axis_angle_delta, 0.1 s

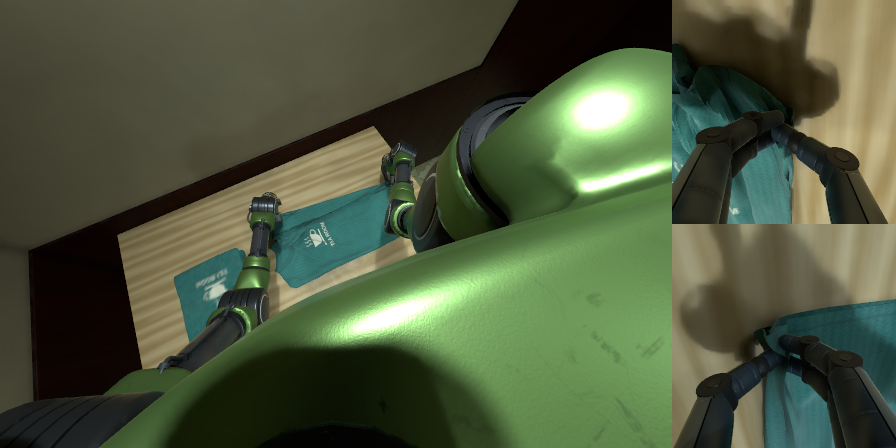R 443 -549 42, -22 1 -97, -97 6 22, 0, tips 0 -8 144, 12 4 146, -12 5 146. L 556 -17 56, -1 0 -100, 95 -30 -1, 0, tips 0 -3 142, 12 -9 145, -12 -14 147. Base. Camera 82 -32 975, 31 -19 -93, -52 -85 0

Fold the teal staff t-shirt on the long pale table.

right position: 0.0 0.0 0.0; thumb: 0.0 2.6 -1.7; index: 0.0 -2.0 -1.2; middle: 0.0 -2.1 -1.2
left position: 1.0 -0.2 -0.9; rotation: -0.22 -0.91 0.34 0.1; thumb: 0.0 -0.9 -0.5; index: 0.0 0.6 -0.3; middle: 0.0 1.4 -0.6
base: 0.0 0.0 0.0
